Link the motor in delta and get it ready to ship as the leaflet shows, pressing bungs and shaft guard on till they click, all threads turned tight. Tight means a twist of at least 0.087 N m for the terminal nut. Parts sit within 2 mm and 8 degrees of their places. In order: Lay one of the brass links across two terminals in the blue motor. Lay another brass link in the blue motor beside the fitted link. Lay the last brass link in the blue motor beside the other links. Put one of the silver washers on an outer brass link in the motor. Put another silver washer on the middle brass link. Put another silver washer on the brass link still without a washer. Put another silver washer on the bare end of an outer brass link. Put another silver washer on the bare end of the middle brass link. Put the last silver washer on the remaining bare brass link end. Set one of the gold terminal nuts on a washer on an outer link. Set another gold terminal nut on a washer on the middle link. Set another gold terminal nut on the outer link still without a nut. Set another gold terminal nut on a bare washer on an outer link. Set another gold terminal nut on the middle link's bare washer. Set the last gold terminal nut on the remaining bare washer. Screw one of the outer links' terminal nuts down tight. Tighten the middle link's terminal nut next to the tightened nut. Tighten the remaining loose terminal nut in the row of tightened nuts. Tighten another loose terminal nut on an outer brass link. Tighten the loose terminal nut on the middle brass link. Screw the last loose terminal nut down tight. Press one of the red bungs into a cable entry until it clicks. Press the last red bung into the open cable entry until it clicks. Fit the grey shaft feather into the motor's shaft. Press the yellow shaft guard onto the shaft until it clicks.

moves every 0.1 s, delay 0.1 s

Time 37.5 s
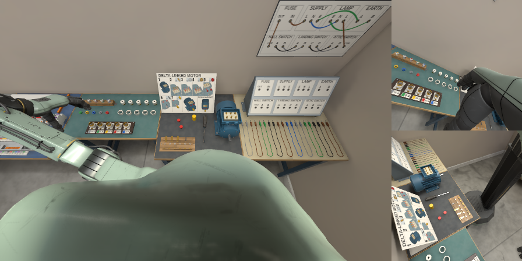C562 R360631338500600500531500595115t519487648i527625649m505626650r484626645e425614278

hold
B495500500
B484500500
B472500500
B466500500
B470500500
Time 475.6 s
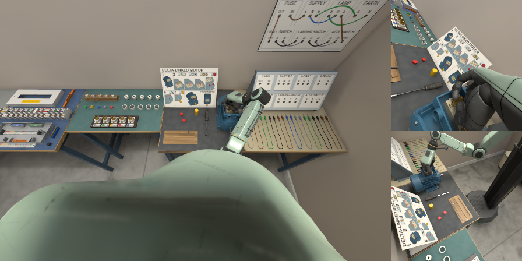C562 R557681389497600505446494584000t514547629i533564631m508553586r486549578e535647293

Rt507502498
Rt507502497i496497497
Rt507503497i497497497
hold
Rt505504498i499496498
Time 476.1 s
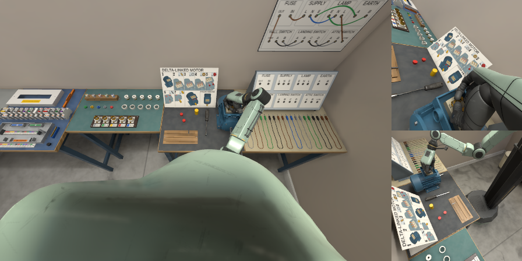C562 R556681389497600505446495584000t521544628i526567631m508553586r486549578e535647293

Rt502498500i499502500
Rt501495500i499505500
Ri500505500
Rt495497500i503503500
Rt491501500i508499500
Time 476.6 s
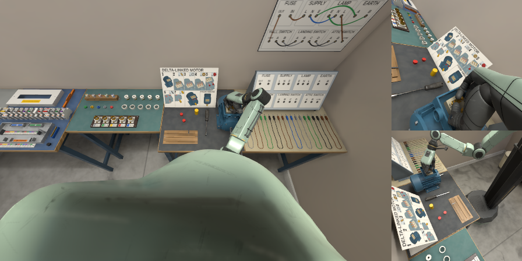C562 R556681389497600505446495584004t523539628i525571631m508553586r486549578e535647293

Rt489504500i510495500
Rt492506500i507494500
Rt497506500i502494500
Rt502506500i498494499
Rt504506499i495494498
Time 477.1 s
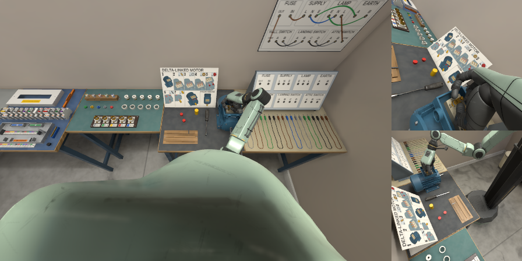C562 R556681389497600505446495584000t512545628i535565631m508553586r486549578e535647293

Rt505504499
hold
Rt505503499i497497498
Rt506502498
Rt506502498i496497497
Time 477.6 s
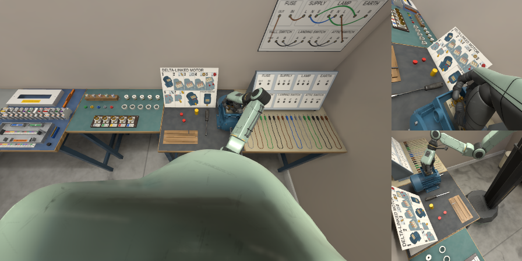C562 R556681389497600505446494584000t515546629i531565632m508553586r486549578e535647293

R500501500t507503497i496497497
Rt506503497i496497497
Rt506504498i497497498
Rt505504498
Rt503499500i499501500
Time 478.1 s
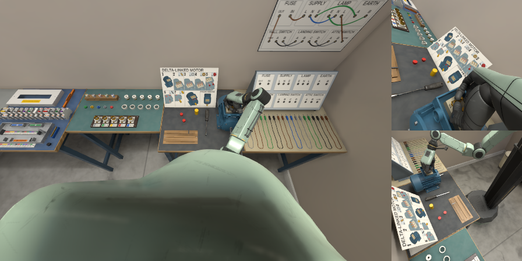C562 R557681389497600505446494584000t521544629i525567631m508553586r486549578e535647293

Rt501496500i499504500
Rt501495500i500505500
Rt497496500i502504500
Rt493499500i507500500
Rt489503500i509497500
